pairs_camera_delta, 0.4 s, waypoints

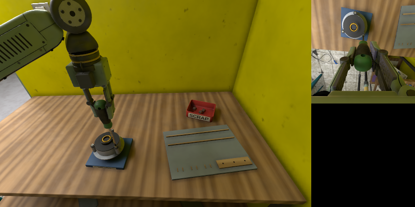R -153 19 437, 5 81 59, 100 -7 1, 31. Base. Camera 511, -6 -81 -58

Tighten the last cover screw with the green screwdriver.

position x=-2 y=+2 z=+3 rotation rx=+3.1 ry=+44.0 rz=+31.6 grip=-9 | base forward=+0 left=+0 turn_left=+0.0
